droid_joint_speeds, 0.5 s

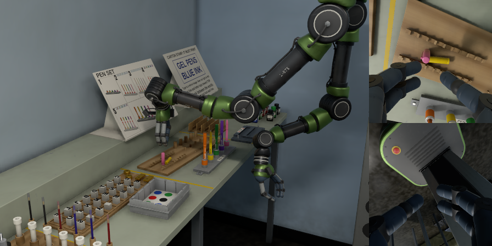R joints -41 -5 81 29 -63 161, 250 44 735, -50 -6 -87, -44 -84 32, 17, tips 0 -18 145, 12 16 147, -12 16 147. L joints 5 34 67 40 -97 101, 675 208 963, -1 0 -100, 17 -99 0, 24, tips 0 21 145, 12 -20 146, -12 -20 146. Torso joints 703. Base. Camera -111 1621 1545, 42 -86 -30, -90 -44 0

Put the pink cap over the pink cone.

[0.00, 0.00, 0.00, 0.00, 0.00, 0.00, 0.87, 0.000, 0.000, 0.000, 0.000, 0.000, 0.000, 0.000, 0.000, 0.000, 0.01, 0.01, -0.08, 0.01, 0.04, -0.07, 0.81, 0.000, 0.000, 0.000, 0.000, 0.000, 0.000, 0.000, 0.000, 0.000, 0.000, 0.000, 0.000, 0.000]
